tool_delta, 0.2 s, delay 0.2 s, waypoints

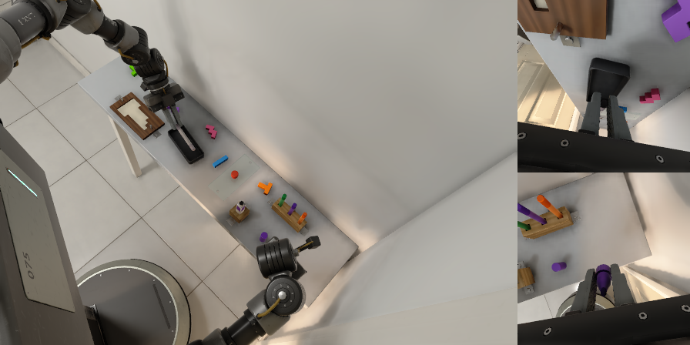R 194 983 214, 31 94 17, 63 -7 -77, 21. L -144 1066 667, 37 77 -51, 80 1 60, 11. Base. Camera 1129, 11 90 43, 99 -12 0

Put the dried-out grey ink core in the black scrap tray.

R500500500500500500479 L508502515500500500489 B500500500
